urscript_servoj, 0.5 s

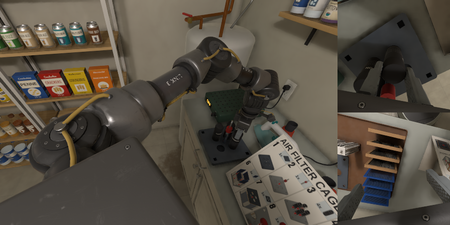R joints 148 62 -128 139 -82 28 161, 342 -391 1238, 0 0 -100, 0 100 0, 110. L joints 95 17 -125 63 -62 19 -111, 642 254 1008, 0 0 -100, -94 -35 0, 39. Torso joints 883. Base. Head 54 43. Camera 99 67 1584, 43 59 -68, 81 -59 0
servoj([2.5888, 1.0765, -2.2257, 2.4327, -1.4257, 0.4913, 2.8100]) # right
rq_move(0) # right
servoj([1.6596, 0.2982, -2.1830, 1.0910, -1.0759, 0.3357, -1.9341]) # left
rq_move(166) # left
set_torso([0.883])
set_base([0.000, 0.000, 0.0000])
set_head([0.9438, 0.7545])

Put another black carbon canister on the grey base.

servoj([1.6368, 0.2915, -2.1884, 1.0703, -1.0599, 0.3305, -1.9396]) # left
rq_move(189) # left
set_base([0.000, 0.000, -0.0002])
set_head([0.9417, 0.7546])
